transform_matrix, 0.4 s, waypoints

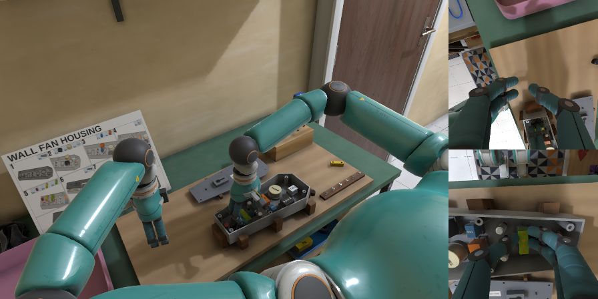R 405 92 77, -1 0 -100, -1 100 0, 11, tips 0 -14 145, 12 14 146, -12 14 146. L 415 337 174, 0 0 -100, 95 -30 0, 16, tips 0 17 146, 12 -16 147, -12 -15 146. Base. Camera -51 397 736, 70 -38 -60, -53 -85 -7
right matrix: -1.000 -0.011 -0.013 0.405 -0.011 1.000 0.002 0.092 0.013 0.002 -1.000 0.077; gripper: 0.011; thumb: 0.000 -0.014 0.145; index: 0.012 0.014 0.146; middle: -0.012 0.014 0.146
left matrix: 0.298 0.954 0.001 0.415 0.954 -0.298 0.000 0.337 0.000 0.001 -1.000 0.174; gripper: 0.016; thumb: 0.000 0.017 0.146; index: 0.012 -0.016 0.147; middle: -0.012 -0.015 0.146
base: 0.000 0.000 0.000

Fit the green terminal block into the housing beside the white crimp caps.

right matrix: -1.000 -0.011 -0.013 0.405 -0.011 1.000 0.002 0.092 0.013 0.003 -1.000 0.078; gripper: 0.015; thumb: 0.000 -0.017 0.145; index: 0.012 0.017 0.146; middle: -0.012 0.016 0.146
left gripper: 0.017; middle: -0.012 -0.016 0.146
